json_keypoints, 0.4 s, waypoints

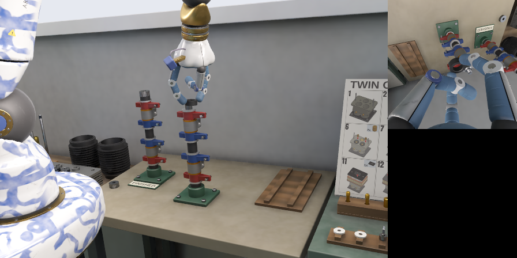R 475 -55 1068, 8 24 -97, 34 91 25, 34, tips 0 28 102, 20 10 148, -22 11 149. Base. Camera -173 -727 1268, 66 69 -28, 70 -71 -9
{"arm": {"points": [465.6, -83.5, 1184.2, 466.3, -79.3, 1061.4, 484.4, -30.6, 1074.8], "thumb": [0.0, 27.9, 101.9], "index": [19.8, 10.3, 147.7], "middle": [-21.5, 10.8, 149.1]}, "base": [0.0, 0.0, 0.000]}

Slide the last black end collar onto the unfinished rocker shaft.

{"arm": {"points": [490.3, -49.4, 1195.5, 494.3, -35.9, 1074.7, 507.4, -0.6, 1085.5], "thumb": [0.0, 28.5, 102.8], "index": [15.4, 9.2, 147.0], "middle": [-16.5, 9.8, 147.7]}, "base": [0.1, 0.1, 0.000]}
